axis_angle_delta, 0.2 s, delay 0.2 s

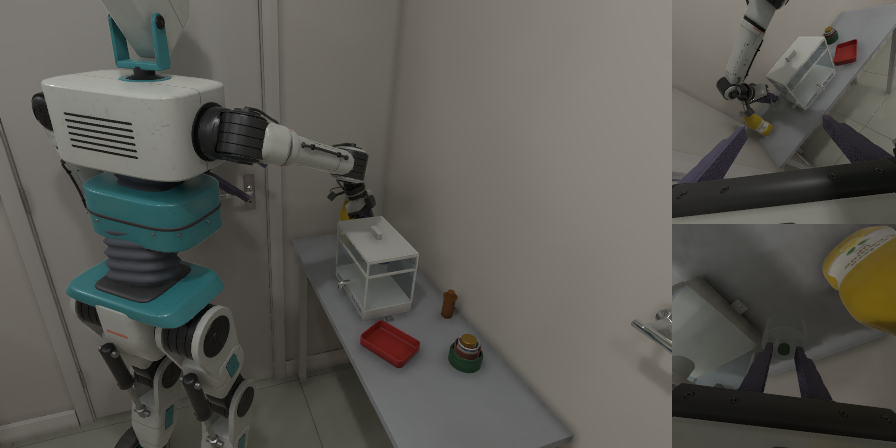R 562 -396 67, -2 -44 -90, 100 -4 0, 37. L 354 -72 305, 33 -75 -57, -90 -8 -42, 128. Camera -653 -699 773, 83 31 -46, 36 -93 4

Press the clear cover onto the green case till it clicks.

right position: 0.0 -0.2 -0.1; rotation: -0.07 -0.59 0.80 0.2; gripper: 0.0
left position: 0.0 0.0 0.0; rotation: -0.08 0.00 1.00 0.1
